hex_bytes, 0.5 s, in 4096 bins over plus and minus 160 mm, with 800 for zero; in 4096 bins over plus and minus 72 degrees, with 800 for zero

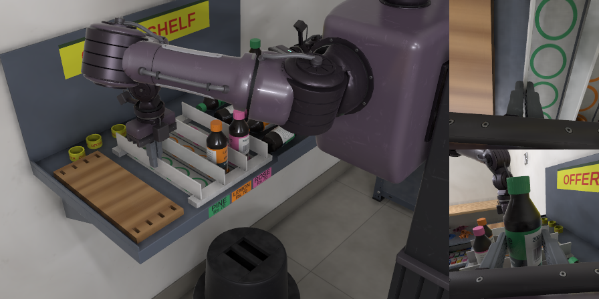R 75 573 1238, -86 1 -51, -51 0 86, 48. L -179 699 1000, 0 100 -1, 70 0 71, 3. Base. Camera 743, -1 56 83, 100 2 0

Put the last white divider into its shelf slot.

7FE804801800800800A0580180180F801805800D5E800800800
